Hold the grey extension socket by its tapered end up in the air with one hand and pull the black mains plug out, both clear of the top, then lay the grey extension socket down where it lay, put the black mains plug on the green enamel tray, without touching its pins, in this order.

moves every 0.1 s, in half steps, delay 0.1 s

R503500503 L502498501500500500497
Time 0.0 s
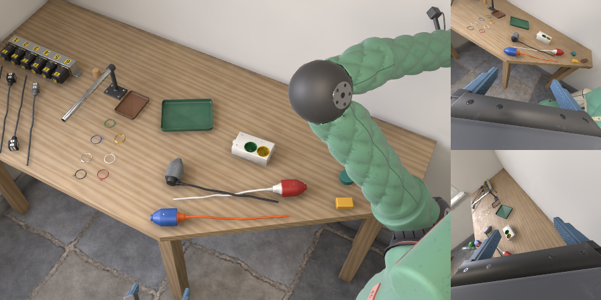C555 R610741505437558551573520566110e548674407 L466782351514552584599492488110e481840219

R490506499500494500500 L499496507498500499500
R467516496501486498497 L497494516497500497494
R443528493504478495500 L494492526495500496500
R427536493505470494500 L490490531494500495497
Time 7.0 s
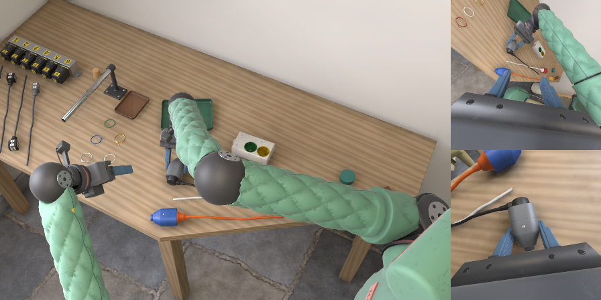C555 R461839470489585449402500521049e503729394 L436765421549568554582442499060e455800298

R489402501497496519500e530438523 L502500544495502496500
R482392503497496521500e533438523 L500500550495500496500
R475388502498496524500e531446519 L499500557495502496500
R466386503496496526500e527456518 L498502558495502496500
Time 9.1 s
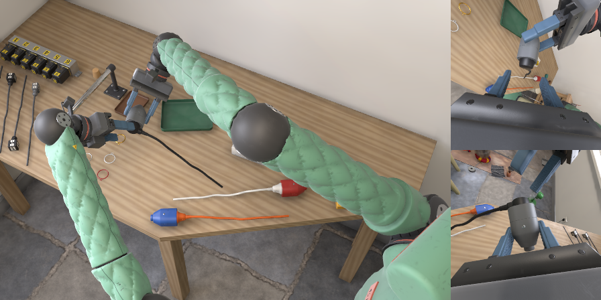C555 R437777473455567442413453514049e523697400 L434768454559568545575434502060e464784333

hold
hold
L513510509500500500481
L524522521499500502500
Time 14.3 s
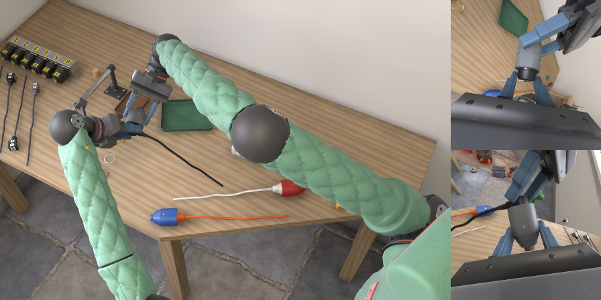C555 R437777472456567441412453513049e523697400 L439774459558568544575434503034e465789335

L499498489506506500500
L502494488492498501500
L503492490492498501500
L502496491507506498500
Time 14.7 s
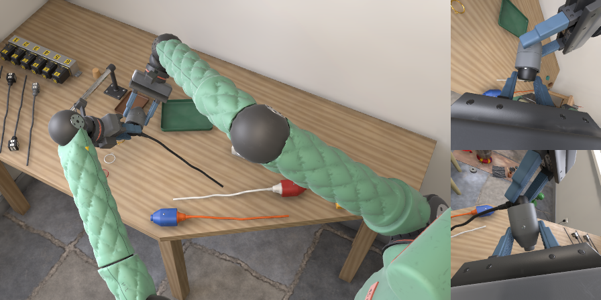C555 R437777472456567441413453513049e523697400 L439774459558568544575434503034e465789335

L501496490506504500500
L500494487492498501500
L502492488492498501500
L502496491507506498500
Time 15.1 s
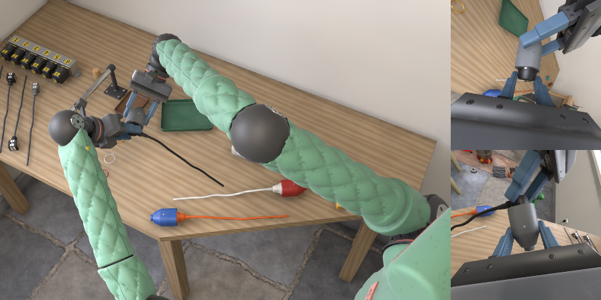C555 R437777472456567440412453513049e523697400 L439774459558568544575434503034e465789334

L501498490506504500500
R500496503 L502494488492498501500
L502492488493498502500
R503494505 L502496491507506498500
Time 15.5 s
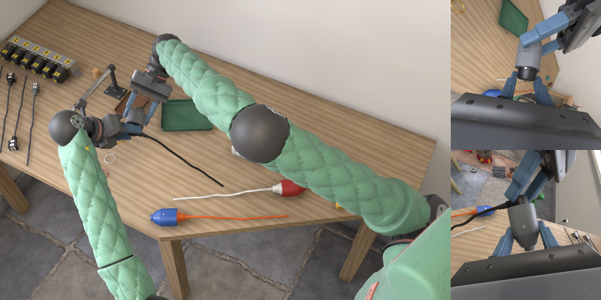C555 R437777472456567441412453513049e523697400 L439774459558568545575434502034e465789334

L501496490507504498500
L502494488492498501500
L502492491493498502500
L502496491507506498500
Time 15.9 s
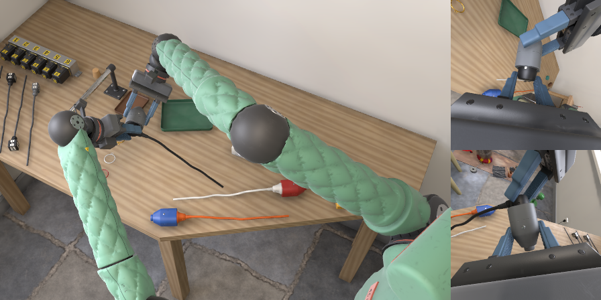C555 R437777472456567441412453513049e523697400 L439774458559567545575434502034e464789334

L499498489510506498500
R500496503 L500494484500502500500
L502492486494498500500
hold
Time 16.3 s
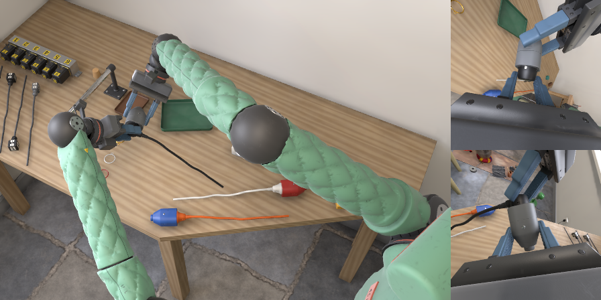C555 R437777471456567441412453513049e523697399 L439774458559567545575434501034e464790333

hold
hold
L501496490503504500500
L501496490506506500500
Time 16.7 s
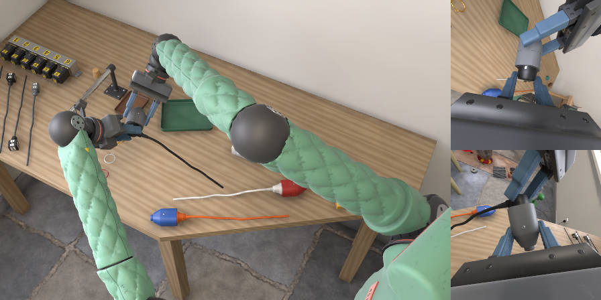C555 R437777471456567440412453512049e523697399 L439774458558568545575434502034e464790333

L501494490497502500500
L503490490487496502500
L503492490496500502500
L501496490510506498500
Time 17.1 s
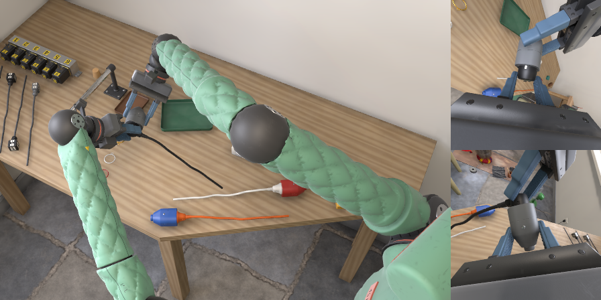C555 R437777472455567441413453513049e523697399 L439774458557569544575435505034e464789333

L501498490503504497500
L501494490489496501500
L504492493496500502500
L502496491508506499500
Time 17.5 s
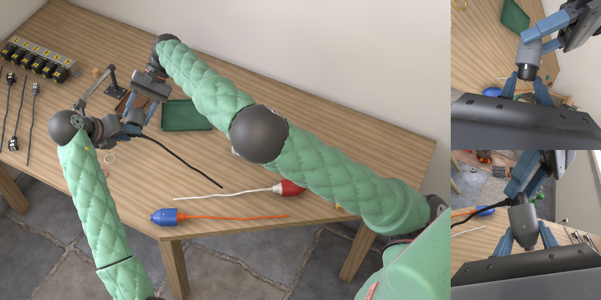C555 R437777472455567441412453513049e523697399 L439774457557569544575434505034e464789333

L502496491503502500500
L502494491492496501500
L501494493497500500500
L501498493510508498500
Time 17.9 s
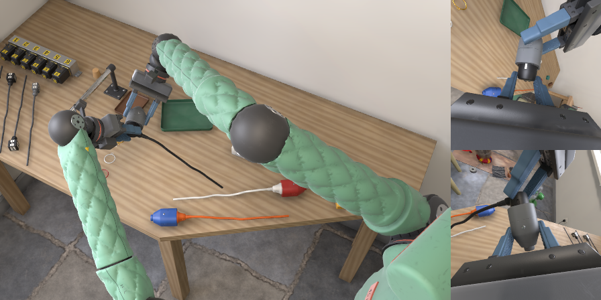C555 R437777472455567441413453513049e523697400 L439774457558569544575434505034e464789333

L501498490507506498500
L500494487497500500500
L503492487
L503492490497500500500
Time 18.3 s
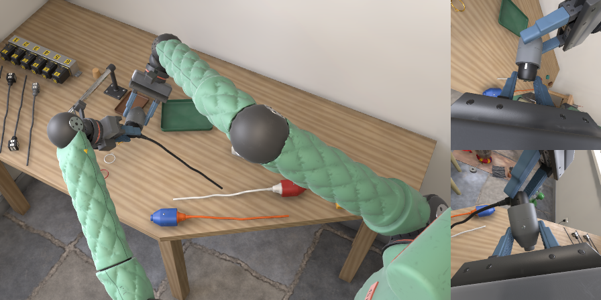C555 R437777472455567441413453513049e523697399 L439774457558568545575434502034e464790332

hold
hold
hold
hold
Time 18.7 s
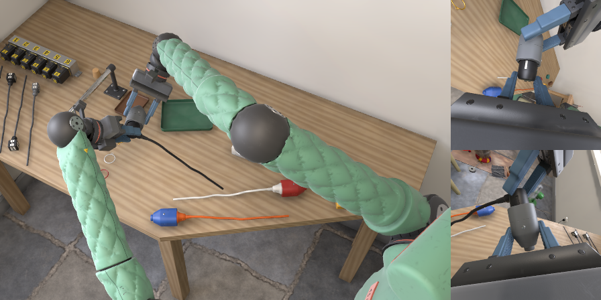C555 R437777473455567442413453514049e523697400 L439774456559568544575434502034e464789332

hold
hold
hold
hold
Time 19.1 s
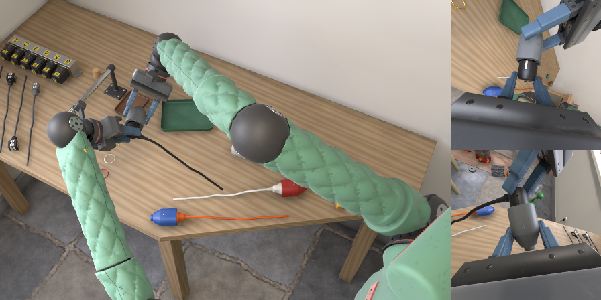C555 R437777473455567442413453514049e523697400 L439774456559568544575434502034e464789332

L502496488
R503496500 L500494479
R503496503 L499492465
R502498507 L498490456
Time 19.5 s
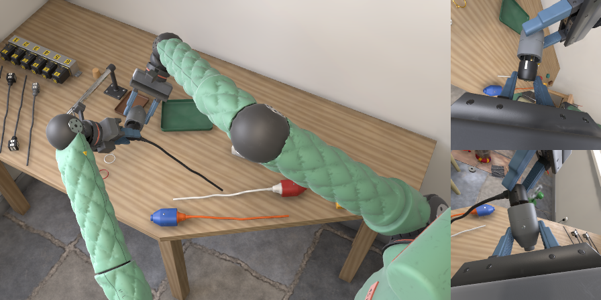C555 R437777473455567442413453514049e523697400 L439774454559568544575434502034e463790330

R502498507 L498490459
R502498507 L497492466
L501494480
R503496500
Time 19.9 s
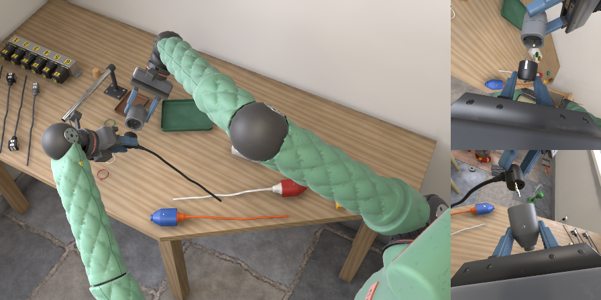C555 R437777475455567442413453514049e522698401 L438773446559568544575434502034e461792324

hold
hold
hold
hold
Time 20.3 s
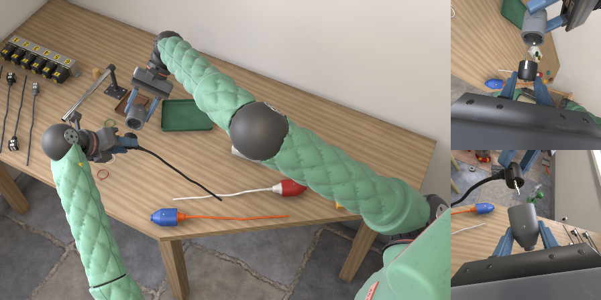C555 R437777475455567442413453514049e522698402 L438773446559568544575434502034e460792323

hold
R521522494502502491500e485520508 L488486498502498501500
R538550490505504485500 L476474498502496501500
R549572486505504478500 L467466498502494504500
R554582486505504475500e463546484 L464464499502492504500
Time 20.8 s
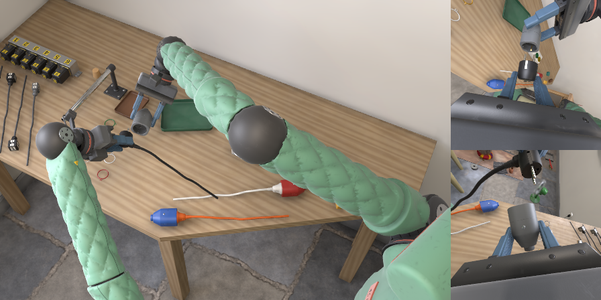C555 R442784474458571444410459515049e522698400 L435770446558568545575434503034e461790324

R556592487506506474500e465546491 L460464497505492504500
R552596489506506474500e470542498 L462464499505492504500
R549602489506506471500e472540508 L462464499502492504500
R543600492506506471500e468548510 L466464497502492504500
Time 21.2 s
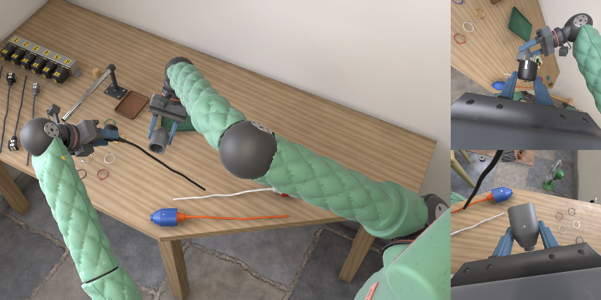C555 R451802472469579448405473517049e517704395 L427764446554569549577436506034e461783325

R538602493508506472500e459562505 L469468497502494504500
R529596493506504474500e462562510 L471472497503494503500
R522588493507504477500e466558515 L476474498
R518578497506504481500e466560515 L479478497502496501500
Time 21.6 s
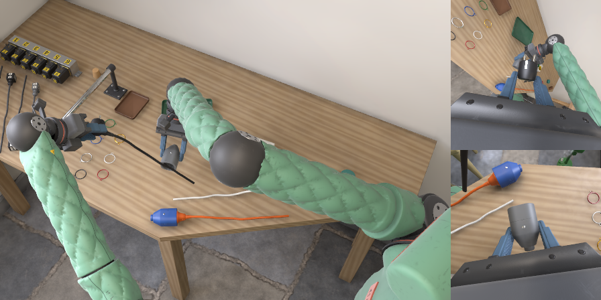C555 R459823471483586452402492520049e512712395 L420758446550569552578438508034e462775327

R511560496503502490500e468556512 L486480498500496503500
R508552497e473550519 L487480497502496504500
R504538498501500498500e480538520 L487484497502496501500
R501526498 L490486497
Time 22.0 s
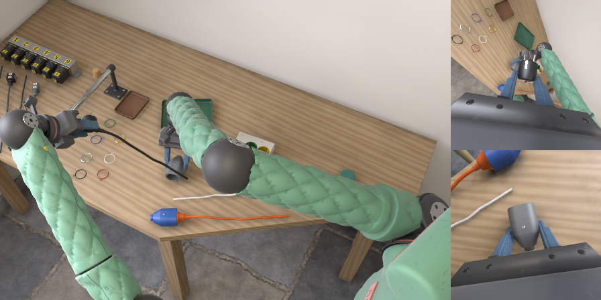C555 R461839470490588454402500521049e507720396 L415754446547570554579439510034e463771328

R501514498 L496490499502498501500
hold
hold
hold
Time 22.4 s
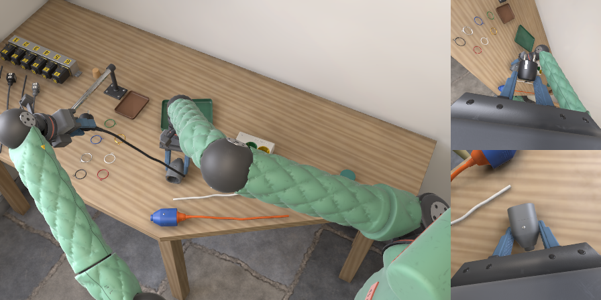C555 R461842471490588454402500521049e506721397 L414753446546570555579439511034e463769329

hold
L503496497
R501496498500500500500
hold
hold
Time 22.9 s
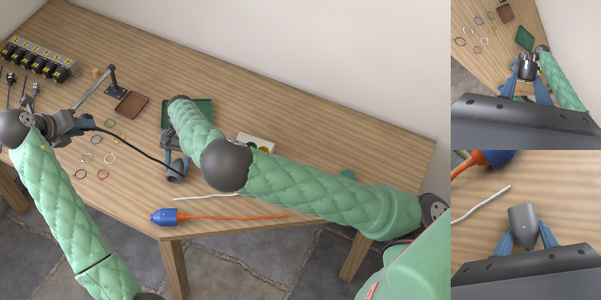C555 R461842471490588454402500521049e506722397 L413753446546569555579439511034e463769329

hold
R501496498502500501523
hold
R501496498500500500500
hold
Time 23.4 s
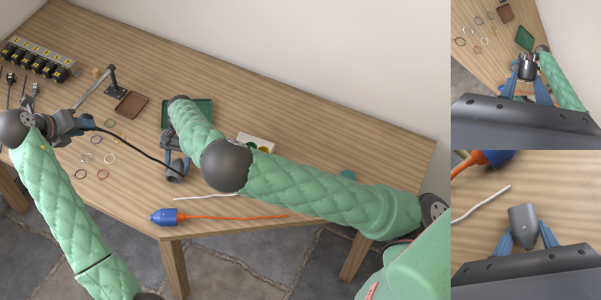C555 R461842471490588454402500521062e506721397 L414753446546569555579439511034e463769329

hold
hold
R508474506503500500500
R513450516
R526426525e511478515
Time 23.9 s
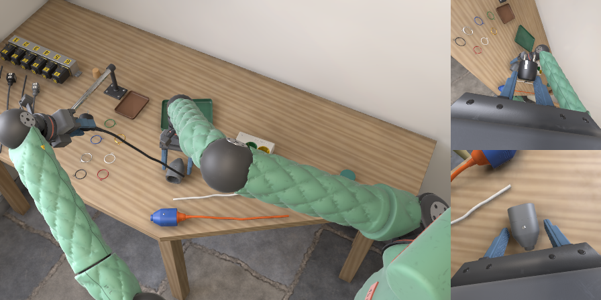C555 R462840471490588454402500521072e507721397 L413753446546569555579439511034e463769329

R538418530500502500500e517470523 L507496501
R551412536499508502500e523462525 L518500518500498500500
R562416535496516502500e525462526 L534504540502496501500
R568418537493526505500e531456529 L550506558503494503500
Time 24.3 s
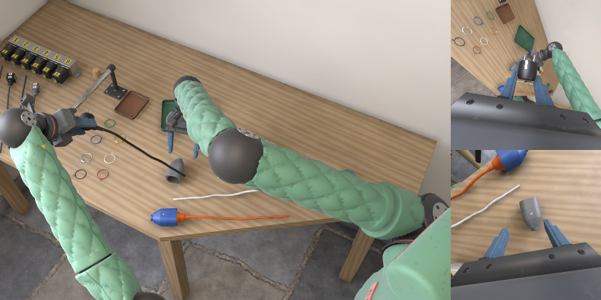C555 R469825477489589455403499524072e512712398 L415753448546569556579439511034e463769329

R574420537494532508500e534454531 L558508571503490503500
R578424535492536509500 L564512579503490503500
R582428536491538508500 L567514581503490503500
R585432536491540508500 L569518585503490503500
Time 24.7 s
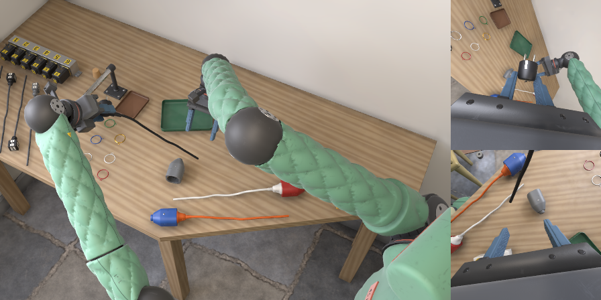C555 R483809485475585455410496544072e521699401 L425755462541570559579441515034e465773334

R586434534492538509500e542456531 L568520587505488504500
R588438533492538509500e545456530 L569524585505488504500
R588440533491538508500e542462531 L567526581506488502500
R591442533491538508500e539468531 L565532581504490501500
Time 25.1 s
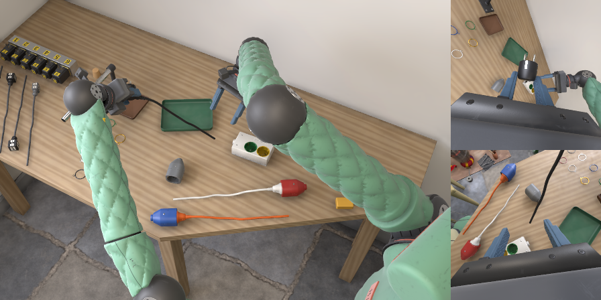C555 R501796493457580459426495567072e531688405 L439760481534569563579442520034e468776342

R594444535492538509500e541468529 L563538583503490503500
R592448534492536509500e541470529 L560544580503488503500
R591448533492536509500e541472529 L559550576505488504500
R587450530492534506500e538474527 L554558572505488504500
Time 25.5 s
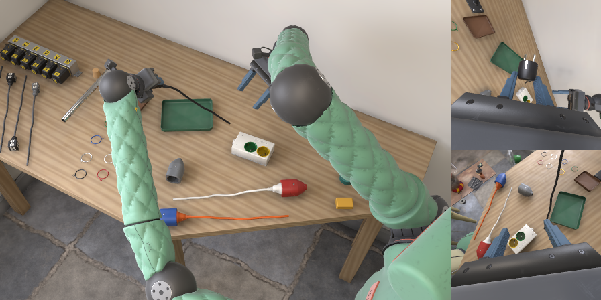C555 R517786500443575467445495583072e542678410 L451768497529569566579443524034e474781351

R582456528493532505500e533480526 L552562568505490504500
R571462524495528506500 L545572565503490503500
R557468520496522505500 L542580559503488503500
R533480510497512503500 L534588553503488503500
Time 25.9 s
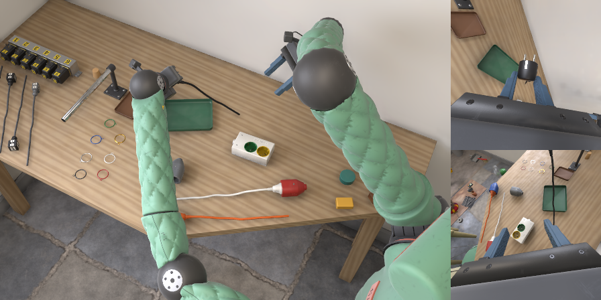C555 R537776508432570479469498595072e552672413 L463783514521568571578444530034e479787359

L528594545503490503500
L518598534503494503500
L515600526e532562527
L509602518
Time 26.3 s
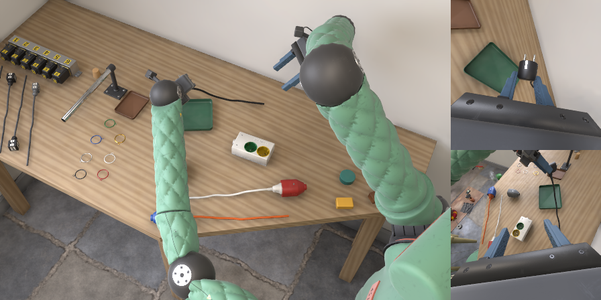C555 R541774510430569482475499597072e554671413 L468803525515567573576445534034e483797364

L505600510
L500586503
L497574500
L496556499
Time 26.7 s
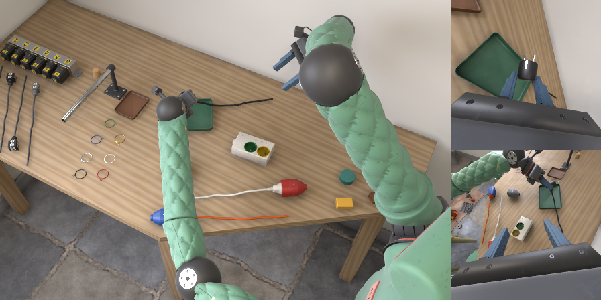C555 R541774510430569482474499597072e554671413 L469824528515566573577445534034e487809365

L495546496
L497534495
L497526495
L498514496
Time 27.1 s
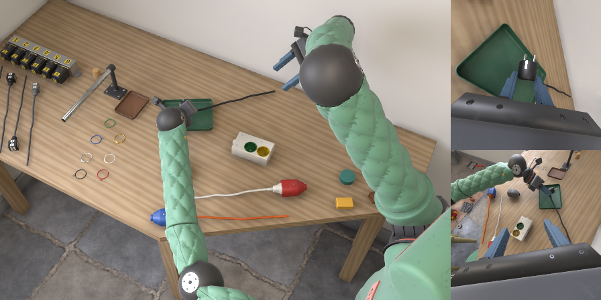C555 R540774509430569482474499597072e554671413 L468835528515566573576445534034e488814365

L500502497
hold
hold
L501496498499500502512
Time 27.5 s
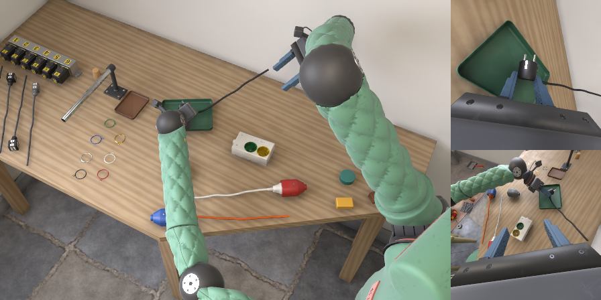C555 R540774509430569482474499597072e554671413 L467837528516566573576445534034e488815365

hold
hold
hold
R503496497 L502488491500500503508
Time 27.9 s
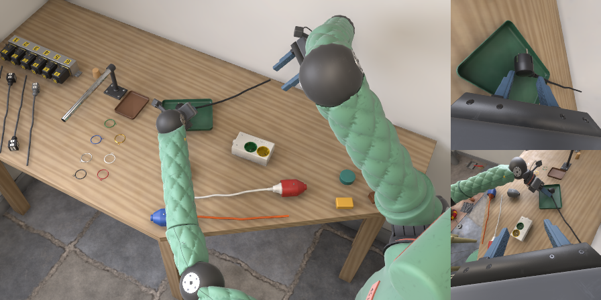C555 R540774509430569482474499597072e554671413 L467837528516566573576445534046e488815365

L500470476
L497450461500500500508
L497434448
L502422442500500500503
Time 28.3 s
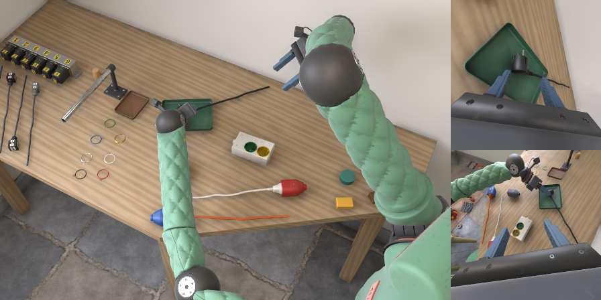C555 R541774510430569482474499597072e554670413 L467834525515567573577446534062e485814361

L505412439
L509408437
L511414441e475484465
L511418444
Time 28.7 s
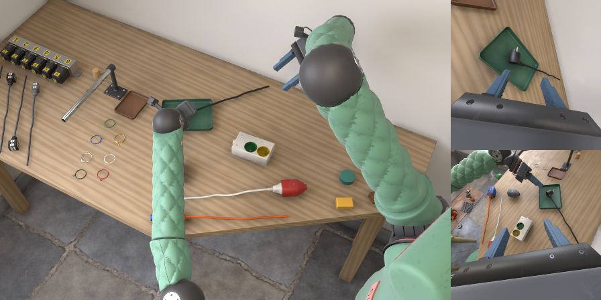C555 R541774509430569482474499597072e554671413 L468817512514567573577446534065e476809350

L513430454
L510442461
L507466480
hold
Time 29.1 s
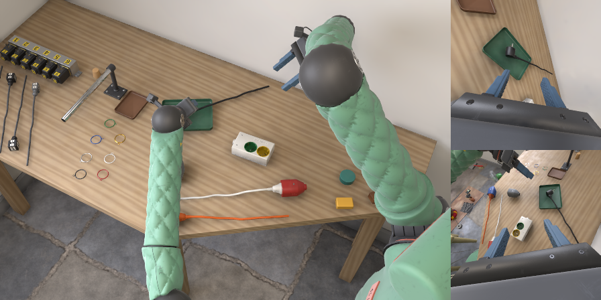C555 R541774509430569482474499597072e554671413 L470804503514567573577446534065e471805343

hold
L503498497
hold
hold
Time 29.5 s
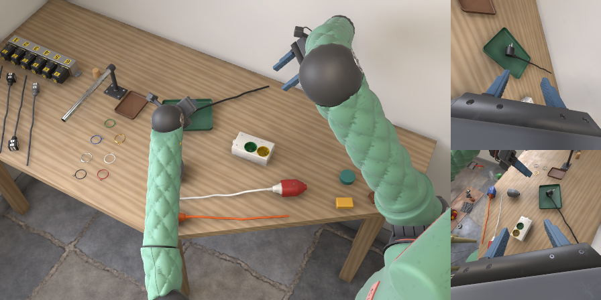C555 R540774510430569482474499597072e554671414 L470801502515567573577446534065e470804342

hold
hold
hold
hold
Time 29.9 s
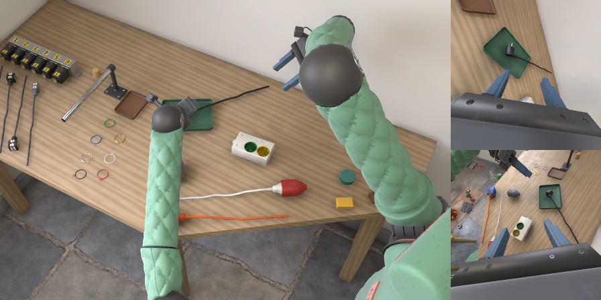C555 R541774509430569482474499597072e554671413 L470801502515567573577446534065e470804342

hold
hold
hold
hold
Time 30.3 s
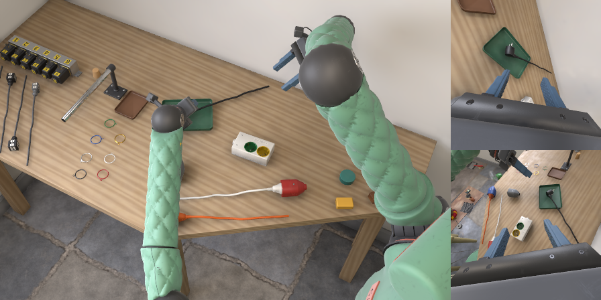C555 R541774509430569482474499597072e554671413 L470801502515567573577446534065e470804342

done
